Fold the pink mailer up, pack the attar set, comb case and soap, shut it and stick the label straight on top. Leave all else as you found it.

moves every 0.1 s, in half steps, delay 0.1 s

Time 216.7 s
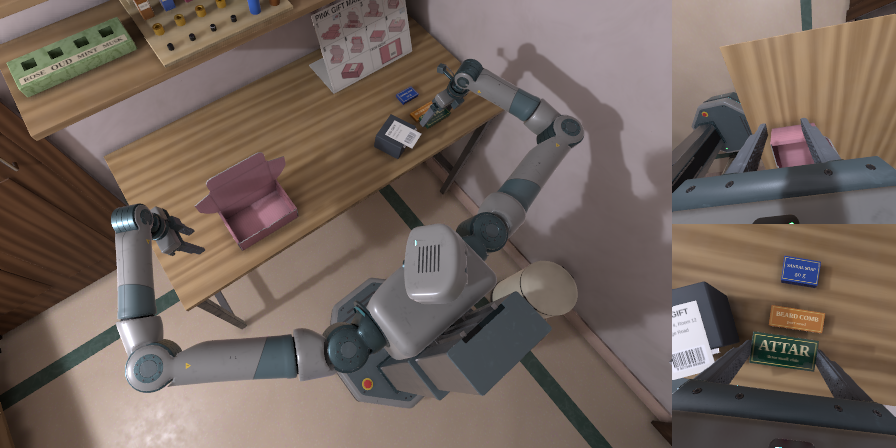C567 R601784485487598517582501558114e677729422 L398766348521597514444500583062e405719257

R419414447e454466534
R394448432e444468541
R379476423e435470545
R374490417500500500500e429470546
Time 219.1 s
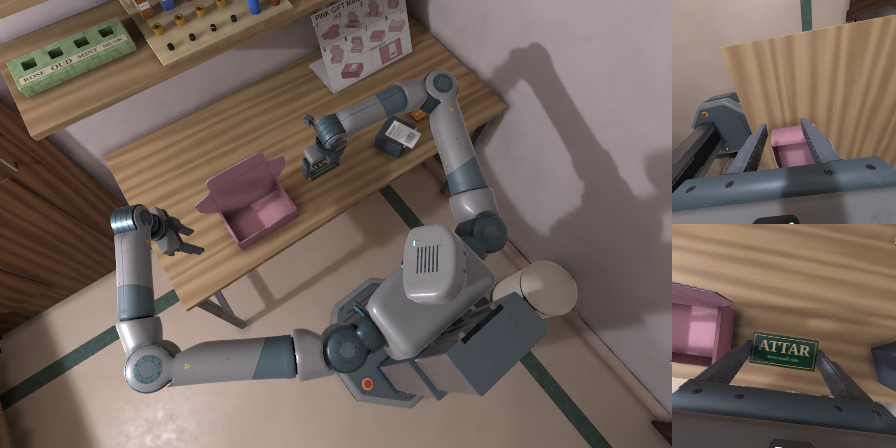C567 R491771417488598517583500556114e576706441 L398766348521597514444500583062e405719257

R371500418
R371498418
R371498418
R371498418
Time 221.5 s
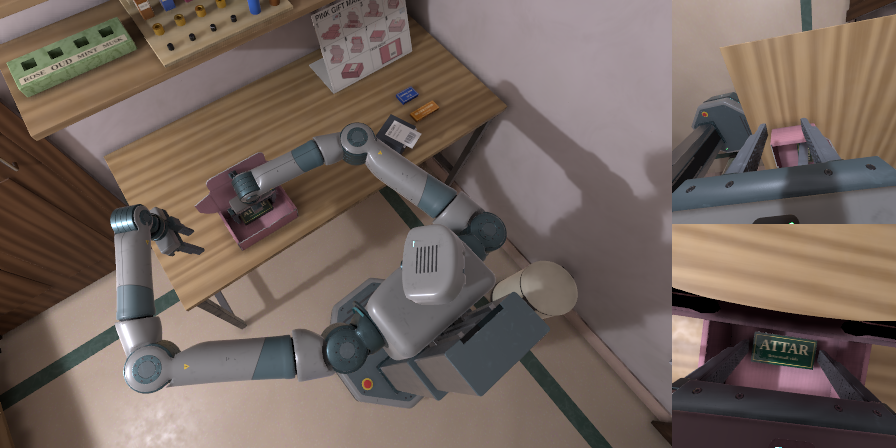C567 R435797388489598517582499557128e521723408 L398766348521597515444500583062e405719257

hold
hold
R504494498
R505464498
R508426494
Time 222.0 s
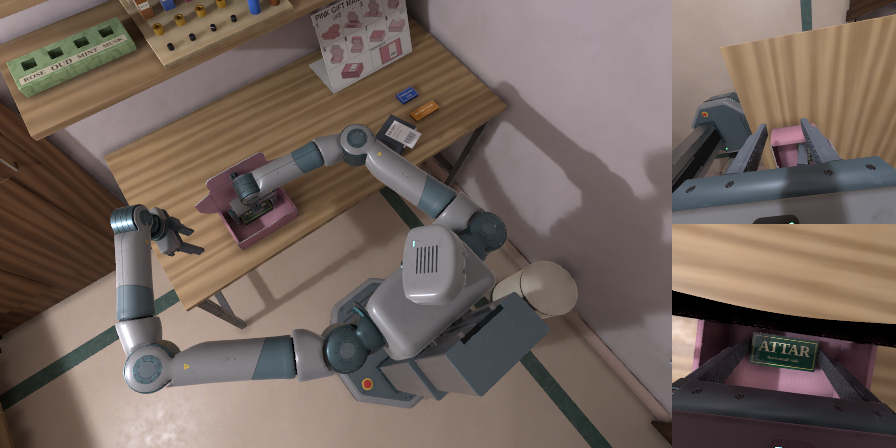C567 R435798389488598517582500557128e522723408 L398766348521597515444500583062e405719257

R512386492
R519366494
R544370509
R572388527
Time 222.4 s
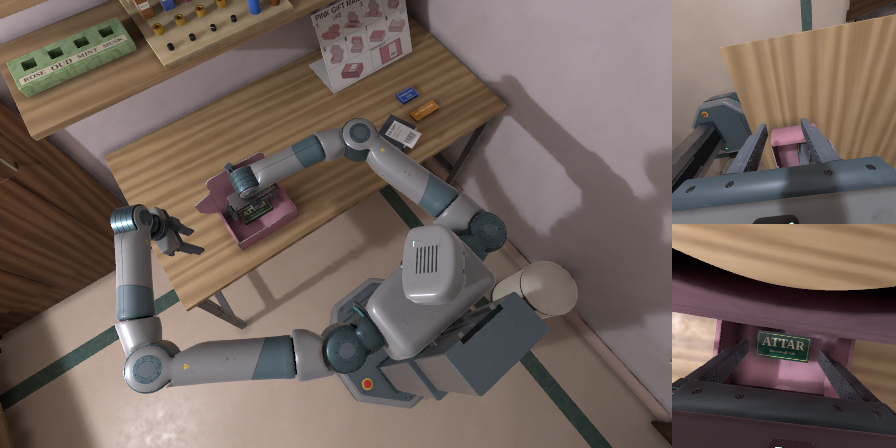C567 R436785388488598518582499557128e523716408 L398766348521597515444500583062e405719257

R603424548
R624456564
R634482573
R639496578e622488594
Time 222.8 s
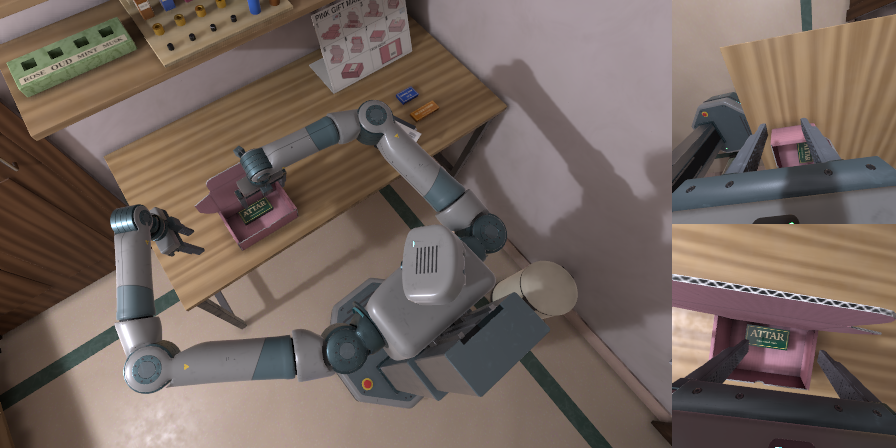C567 R448771393488598518582500557128e534706417 L398766348521597515444500583062e405719257

R640500577e626498590
R641502579e629498582
R638502582
R636502586
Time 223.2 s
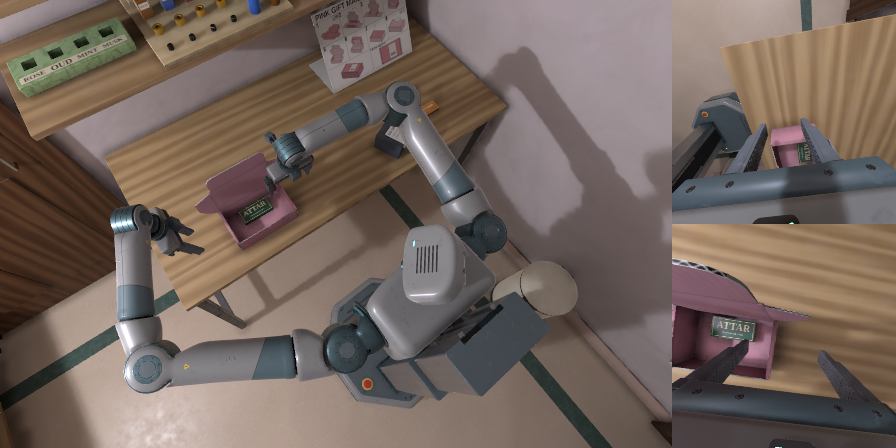C567 R469770405488598518582500557128e553705431 L398766348521597515444500583062e405719257

R633502589
R632500592
R629500595
R627498596e645518538
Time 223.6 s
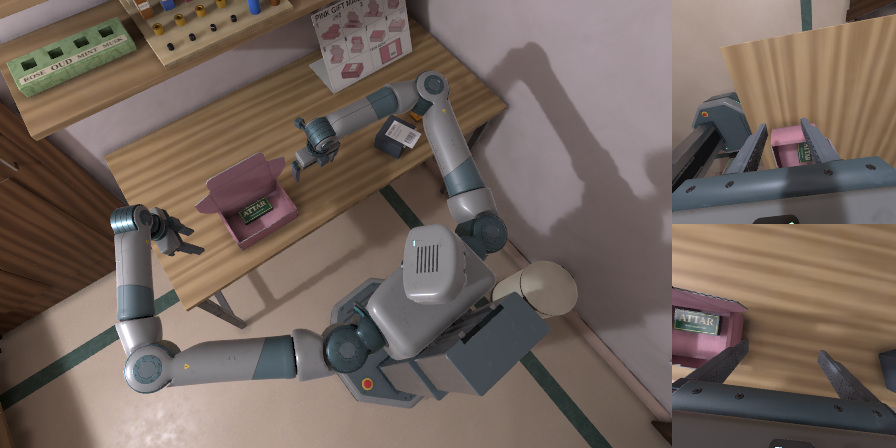C567 R489771418488598518582500557128e575706441 L398766348521597515444500583062e405719257

R627498596e645516529
R627498596e645514520
R625498597
R625498597
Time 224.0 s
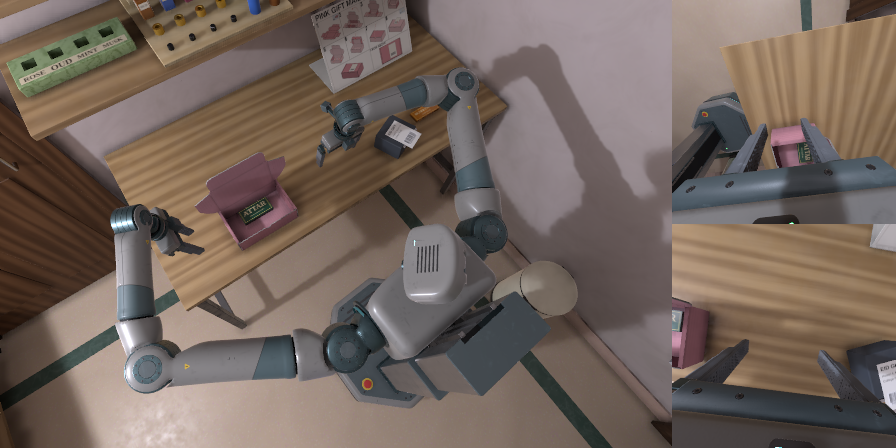C567 R508771433488598517582500557128e598708446 L398766348521597515444500583062e405719257

R625498597
R625498597
R627500596
R627500596e625524480
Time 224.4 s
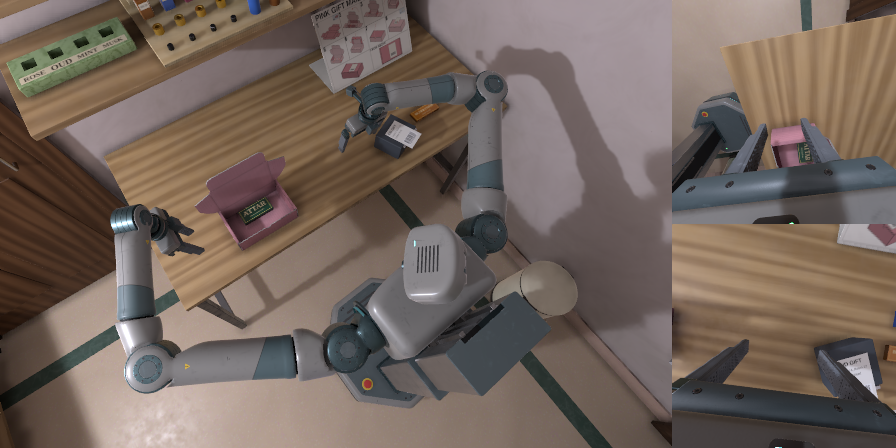C567 R527770448488598517582500557128e619712446 L398766348521597515444500583062e405719257

R625498597e615522476
R625498597e608520473
R625498597e599520470
R625498597
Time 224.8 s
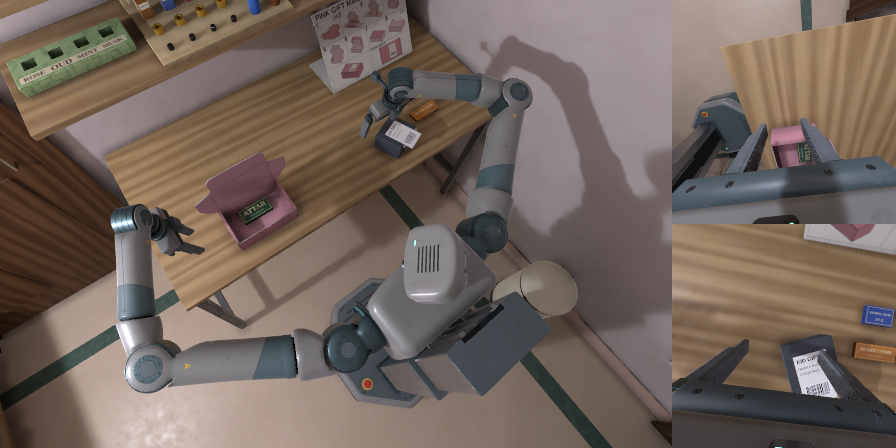C567 R546770462488598517582500557128e638716443 L398766348521597515444500583062e405719257

R625498597
R625498597
R625500597
R625502595
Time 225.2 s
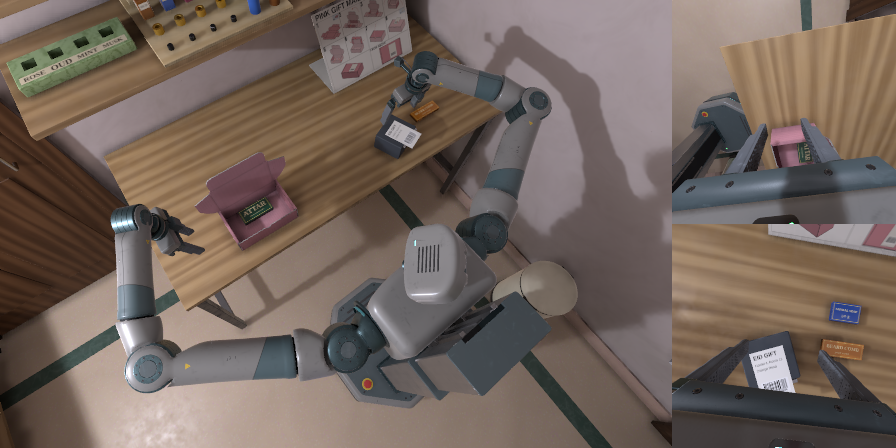C567 R565770477488598517582500557128e652720438 L398766348521597514444500583062e405719257

R625508595
R621518592
R611528584
R594534571e523510487
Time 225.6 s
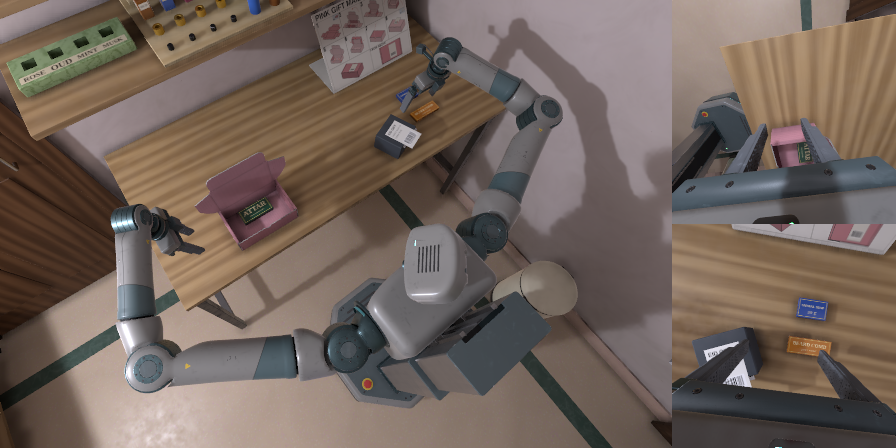C567 R584772492488598517582500557128e661723434 L398766348521597515444500583062e405719257

R564526548
R536514525
hold
hold
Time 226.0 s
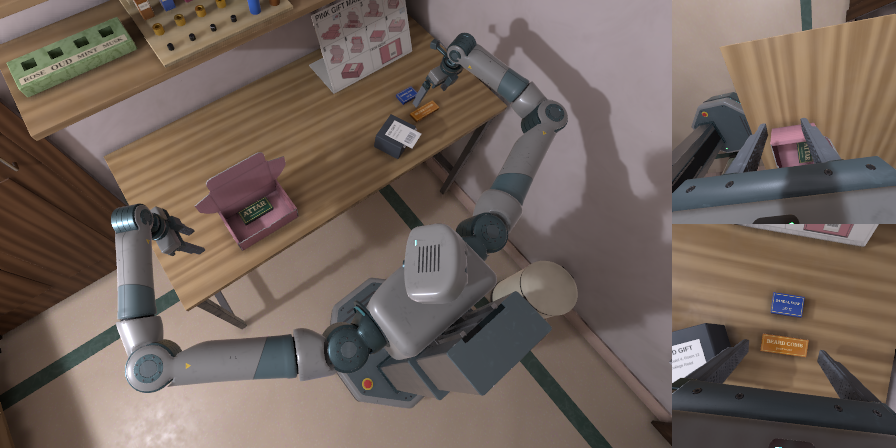C567 R596776501488598517582500557128e664725432 L398766348521597514444500583062e405719257

hold
hold
R500528500
R500560500498500501500
R503594501
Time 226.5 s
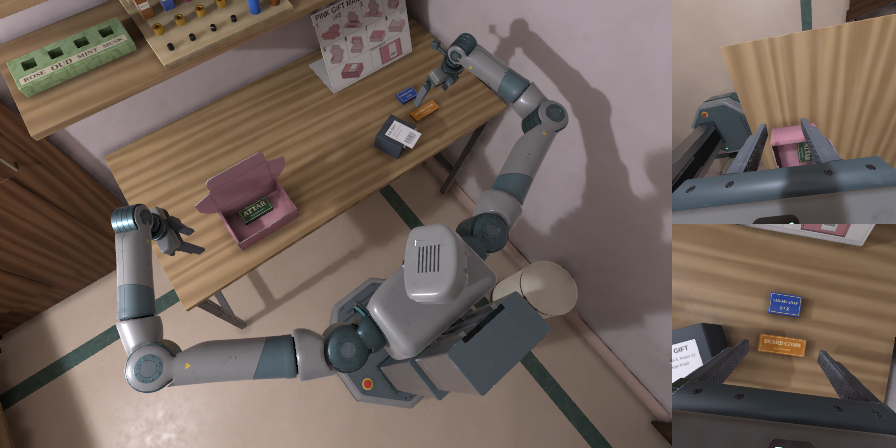C567 R596777502488598517582500557128e665725431 L398766348521597514444500583062e405719257

R502610499
R502602499
R501584497
R501552497
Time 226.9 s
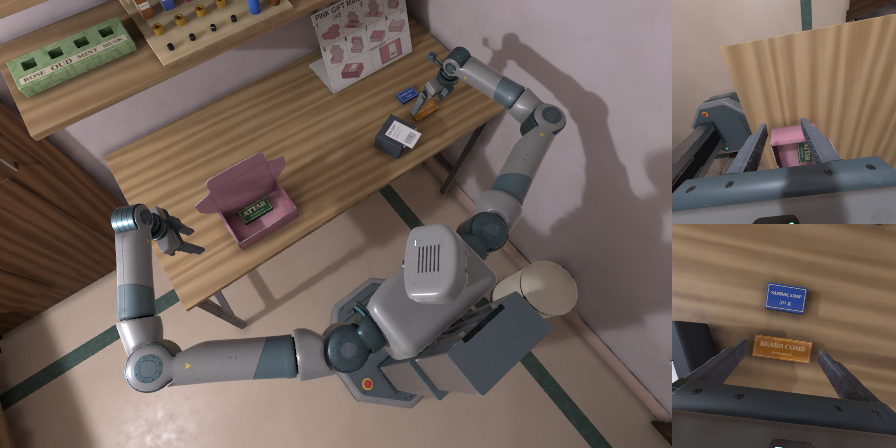C567 R596792502488598516582500557128e665729431 L398766348521597514444500583062e405719257

hold
hold
hold
hold
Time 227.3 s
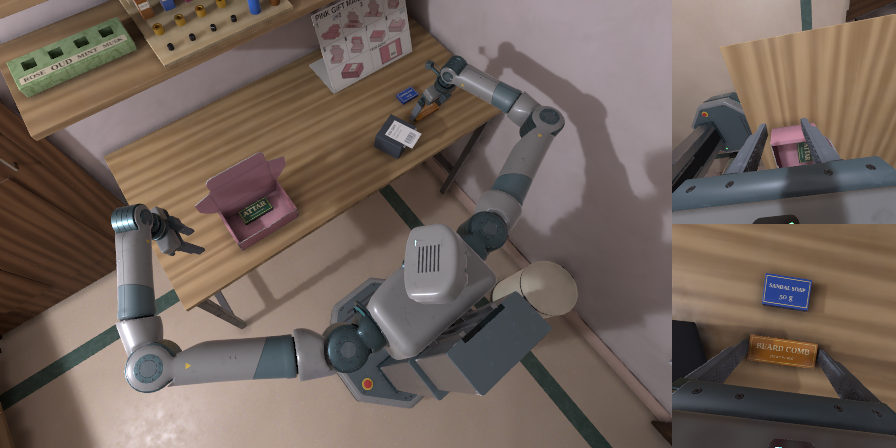C567 R596799502488598516582500557128e665731431 L398766348521597514444500583062e405719257

R501498497500500500486
hold
hold
hold
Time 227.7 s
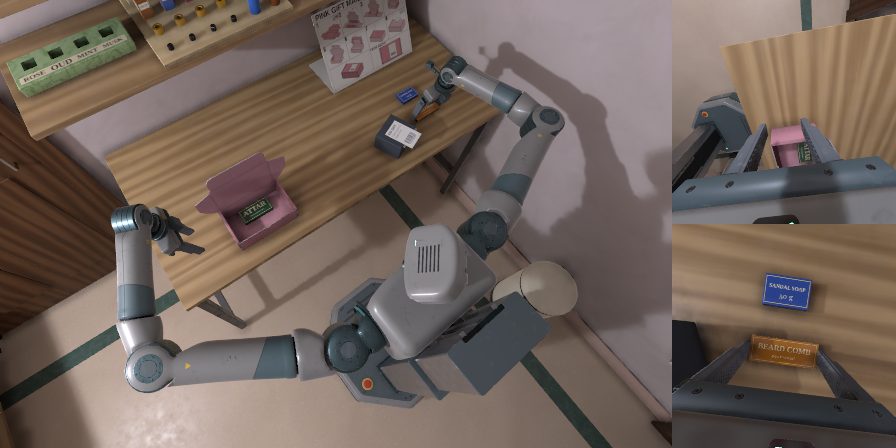C567 R597799502488598516582500557118e666731431 L398766348521597514444500583062e405719257

R500496500500500500494
R500484500
R500466500
R499444498
R499432498
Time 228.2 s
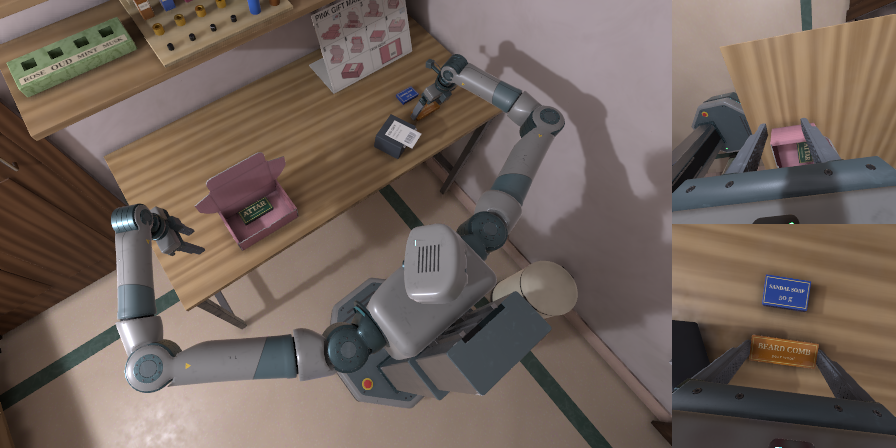C567 R597797502488598516582500557118e665730431 L398766348521597514444500583062e405719257

R501442497
hold
hold
hold
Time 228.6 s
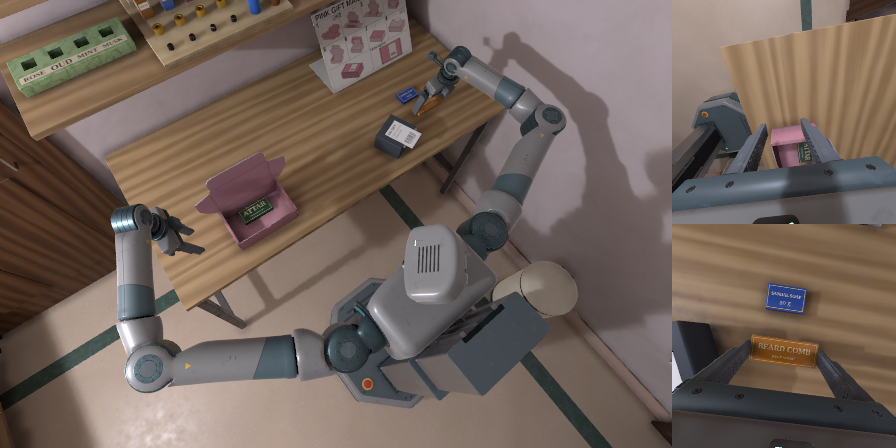C567 R597789502488598516582500557118e665729431 L398766348521597514444500583062e405719257

hold
hold
R499456498
R495416494e489474505
R475388478e484466507
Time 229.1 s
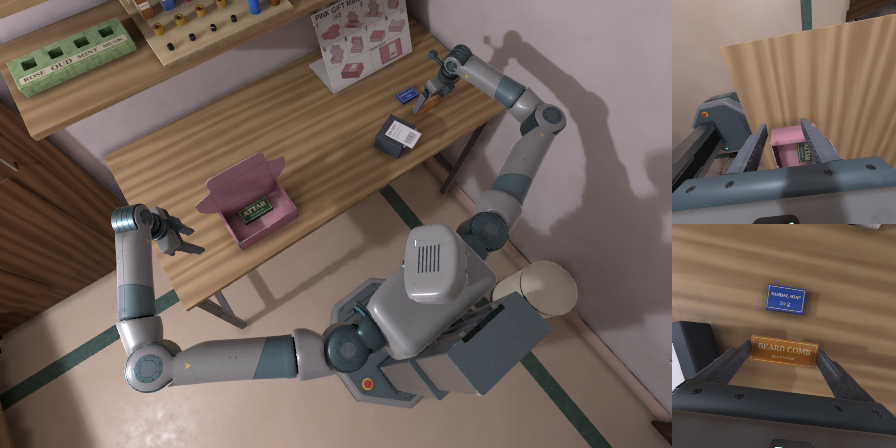C567 R596786502488598516582500557118e665728431 L398766348521597514444500583062e405719257

R453388455e478462510
R424418429e470472516
R403450412500500500500e466476518
R389478401e463480519
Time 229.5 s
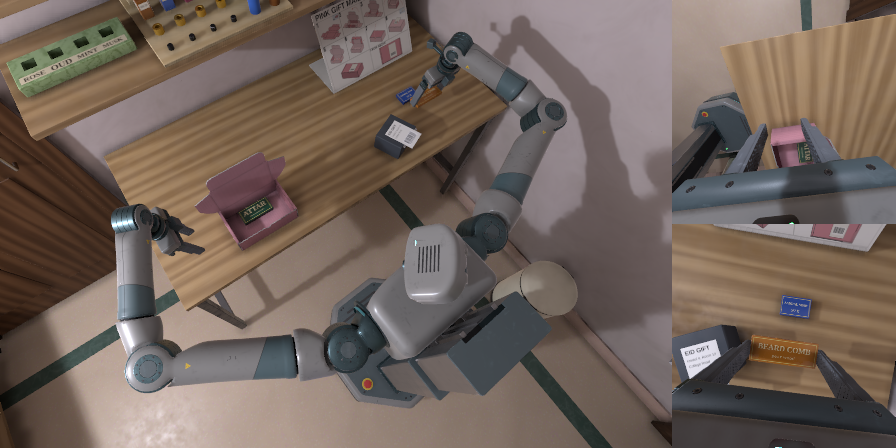C567 R589771495488598517582500557118e663723432 L398766348521597514444500583062e405719257

R384492395
R383498393
R382500391
R380502392
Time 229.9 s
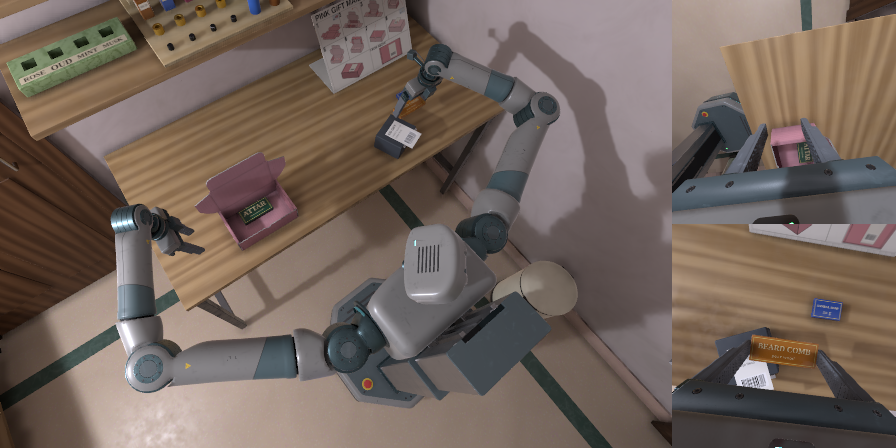C567 R571770480488598517582500557118e657720435 L398766348521597514444500583062e405719257

R380502392
R380502392e407476533
R381502394e400474532
R383502393e392470529
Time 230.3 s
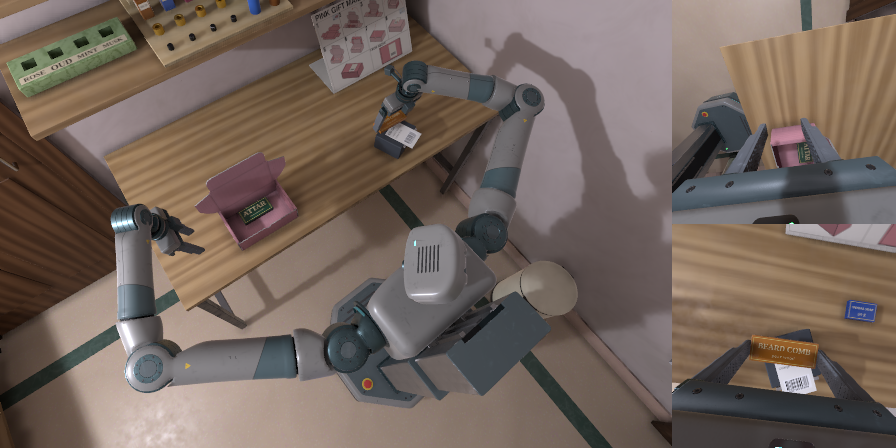C567 R552770464488598517582500557118e645718441 L398766348521597514444500583062e405719257

R383502393
R383502393
R381502394
R381502394
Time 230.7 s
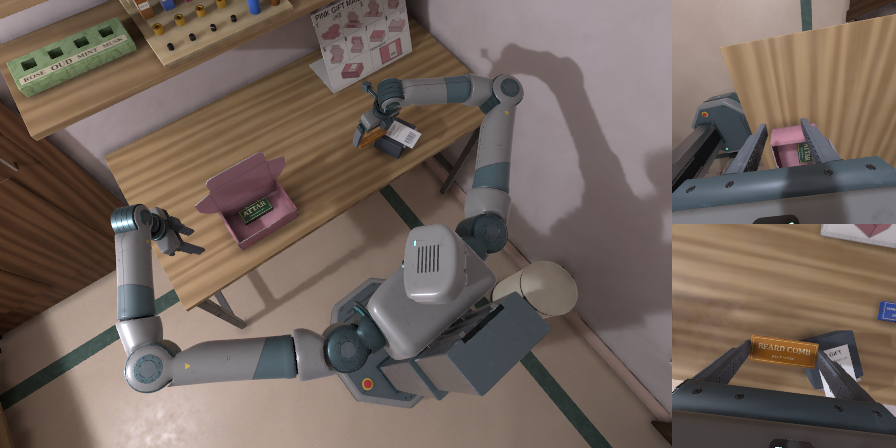C567 R534771448488598517582500557118e628713445 L398766348521597514444500583062e405719257

R381502394e357476506
R383502393e353472496
R383500393
R383500393
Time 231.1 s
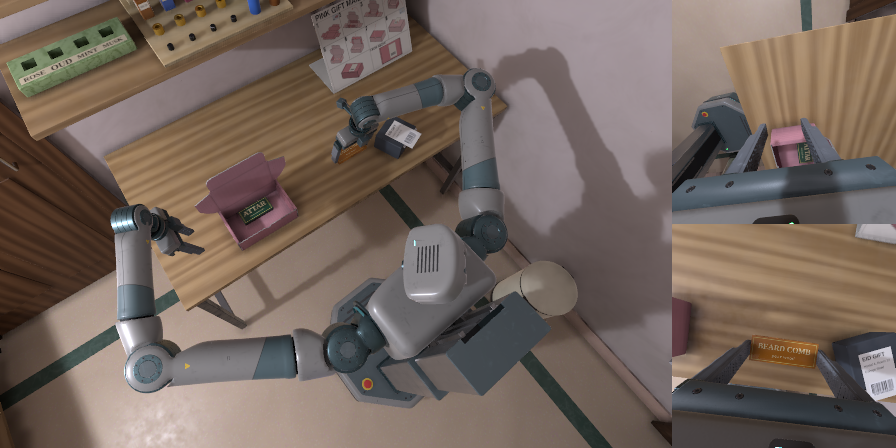C567 R515771433489598517582500557118e607709447 L398766348521597514444500583062e405719257

R383500393
R383502393
R381502394
R380502396
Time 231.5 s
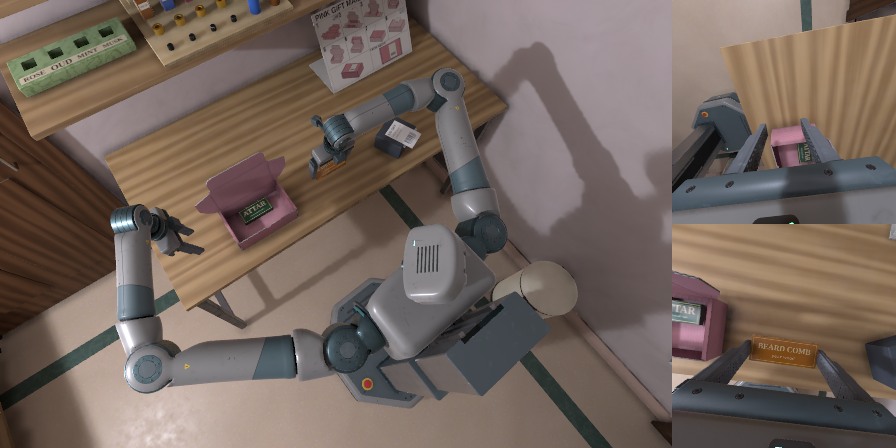C567 R497772417489598517582500557118e584706443 L398766348521597514444500583062e405719257

R379500399e354490439
R376500402
R375500403
R374500406
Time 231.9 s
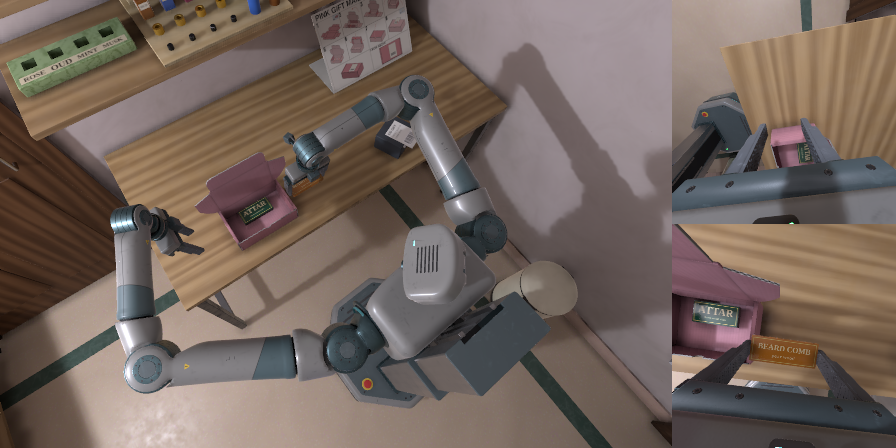C567 R478772402489598517582500557118e561705435 L398766348521597514444500583062e405719257

R374500406
R374498406
R377502409
R388516419
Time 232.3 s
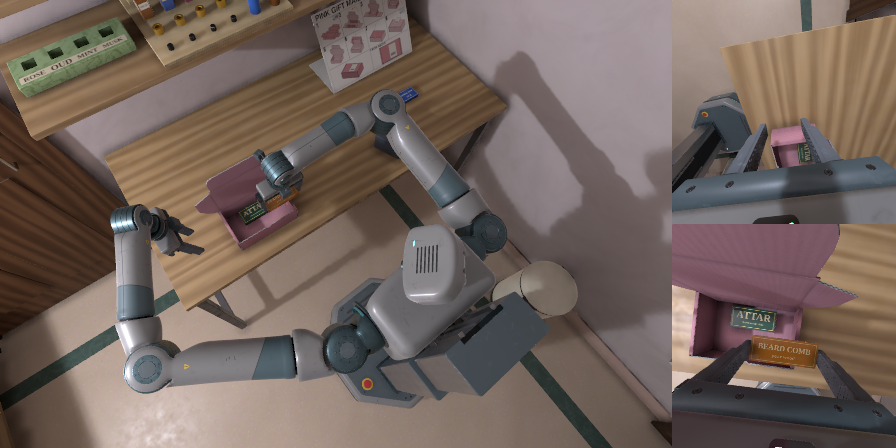C567 R458772387489598517582499557118e540705422 L398766348521597514444500583062e405719257

R408530432
R440530455
hold
hold
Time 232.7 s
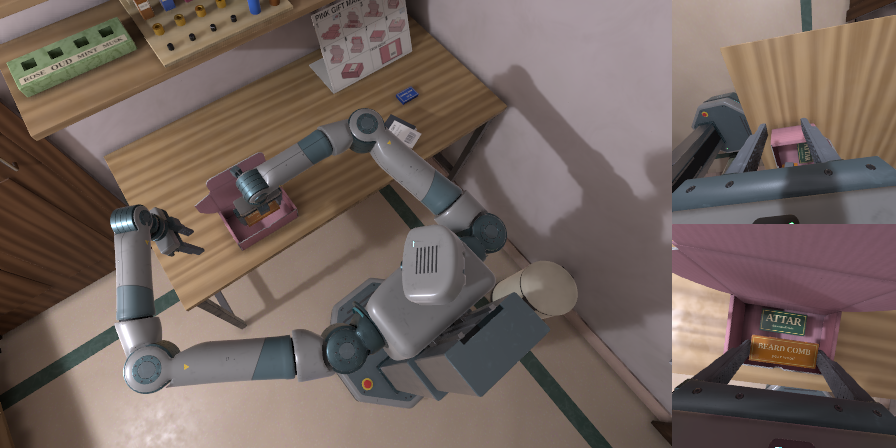C567 R443776377489598517582500557118e526708409 L398766347521597515444500583062e405719257

hold
hold
hold
hold
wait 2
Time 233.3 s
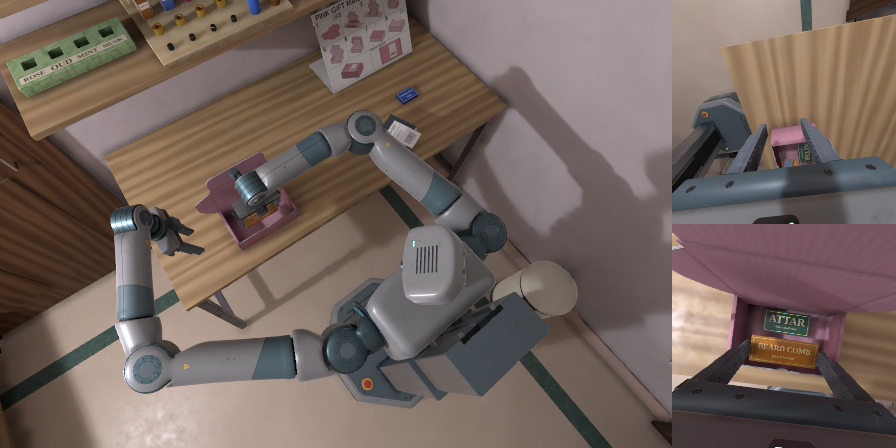C567 R443777377488598517582500557118e525709408 L398766348521597515444500583062e405719257

R505498502
hold
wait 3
R504526498
R506556499
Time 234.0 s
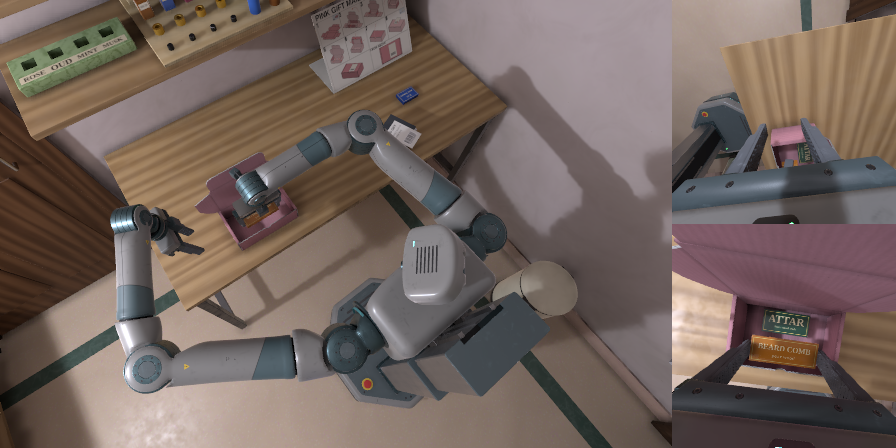C567 R443777377488598517582500557118e525709408 L398766348521597515444500583062e405719257

R506588499
R506602499
R504596498
R504580498501502502510
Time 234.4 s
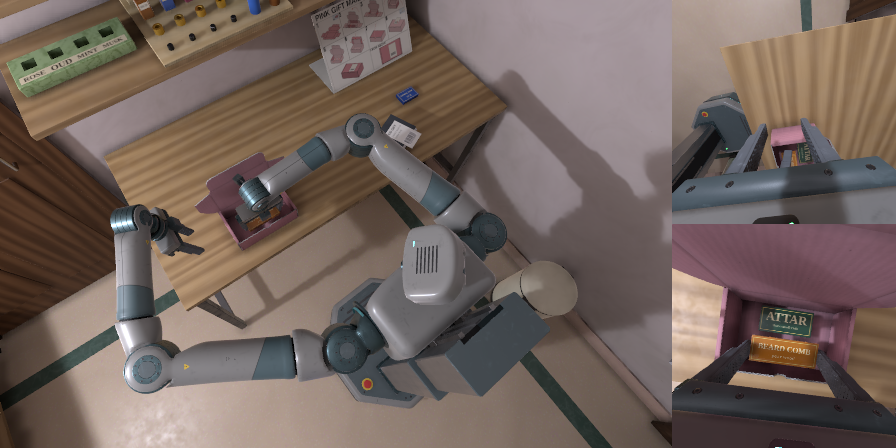C567 R443788377488598517582500557118e524715409 L398766348521597515444500583062e405719257

R504550498
R502526499
R502510499500500500500
hold
